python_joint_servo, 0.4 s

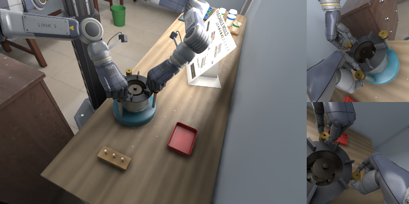R joints 32 96 -102 114 53 -70 84, 461 -62 167, 0 -1 -100, 99 14 0, 11, tips 15 29 124, 15 66 125, 7 44 64, -10 41 57, -21 40 52. L joints 36 79 -83 76 111 -77 -64, 490 84 169, 0 0 -100, 20 98 0, 10, tips 13 -28 124, 17 -63 126, 7 -44 64, -10 -41 57, -21 -41 52. Torso joints 588. Base. Camera 847 -221 649, -48 41 -77, 55 83 10
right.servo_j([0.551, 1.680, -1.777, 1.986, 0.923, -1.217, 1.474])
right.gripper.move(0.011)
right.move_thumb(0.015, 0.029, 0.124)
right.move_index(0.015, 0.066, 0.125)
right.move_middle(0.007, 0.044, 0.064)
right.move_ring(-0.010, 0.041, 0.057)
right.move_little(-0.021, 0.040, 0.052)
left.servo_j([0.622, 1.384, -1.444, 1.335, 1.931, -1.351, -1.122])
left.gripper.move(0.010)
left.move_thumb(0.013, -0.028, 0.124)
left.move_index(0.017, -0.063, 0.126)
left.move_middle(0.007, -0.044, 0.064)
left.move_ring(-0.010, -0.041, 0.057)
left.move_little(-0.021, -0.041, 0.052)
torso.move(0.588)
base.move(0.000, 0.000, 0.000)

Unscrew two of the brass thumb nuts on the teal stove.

right.servo_j([0.728, 1.717, -1.807, 1.915, 1.267, -0.734, 0.612])
right.gripper.move(0.000)
right.move_thumb(0.017, 0.042, 0.120)
right.move_index(0.017, 0.051, 0.121)
right.move_middle(0.007, 0.044, 0.063)
right.move_ring(-0.010, 0.043, 0.056)
right.move_little(-0.021, 0.041, 0.051)
left.servo_j([0.791, 1.427, -1.554, 1.649, 1.655, -0.988, -0.384])
left.gripper.move(0.000)
left.move_thumb(0.019, -0.048, 0.117)
left.move_index(0.019, -0.043, 0.118)
left.move_middle(0.007, -0.044, 0.063)
left.move_ring(-0.010, -0.042, 0.056)
torso.move(0.589)
